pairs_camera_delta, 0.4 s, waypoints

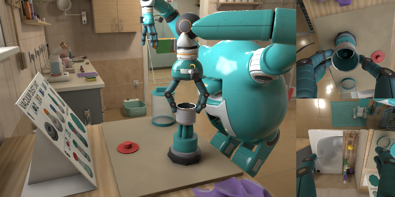R 3 -291 1208, 3 95 30, 40 26 -88, 126, tips 0 -75 146, 12 74 147, -12 74 147. L 115 27 692, 2 96 30, -100 4 -6, 52, tips 0 35 145, 12 -33 146, -12 -34 146. Base. Camera 417, -3 -95 -30

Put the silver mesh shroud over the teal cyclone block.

R: position x=+0 y=+0 z=+0 | L: position x=+1 y=+40 z=+13 rotation rx=+0.0 ry=+0.0 rz=+0.1 grip=-15 thumb thumb_x=+0 thumb_y=-15 thumb_z=-3 index index_x=+0 index_y=+11 index_z=-2 middle middle_x=+0 middle_y=+12 middle_z=-2 | base forward=+0 left=+0 turn_left=+0.0
